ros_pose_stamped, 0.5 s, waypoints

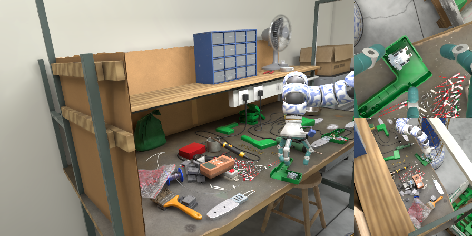R 538 128 87, 9 30 -95, 100 -4 8, 83, tips 0 -50 147, 43 25 147, -43 25 147. Camera 796 1071 555, 19 -94 -27, -98 -17 -9
pose: {position: {x: 0.5381, y: 0.1275, z: 0.0872}, orientation: {x: -0.708, y: -0.688, z: -0.139, w: 0.079}}
gripper: {position: 0.0834}
thumb: {thumb_x: 0.0000, thumb_y: -0.0502, thumb_z: 0.1469}
index: {index_x: 0.0427, index_y: 0.0245, index_z: 0.1469}
middle: {middle_x: -0.0429, middle_y: 0.0250, middle_z: 0.1465}

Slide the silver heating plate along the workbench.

pose: {position: {x: 0.6021, y: 0.1739, z: 0.0913}, orientation: {x: -0.742, y: -0.649, z: -0.160, w: 0.055}}
gripper: {position: 0.0744}
thumb: {thumb_x: 0.0000, thumb_y: -0.0461, thumb_z: 0.1469}
index: {index_x: 0.0375, index_y: 0.0219, index_z: 0.1459}
middle: {middle_x: -0.0376, middle_y: 0.0220, middle_z: 0.1456}
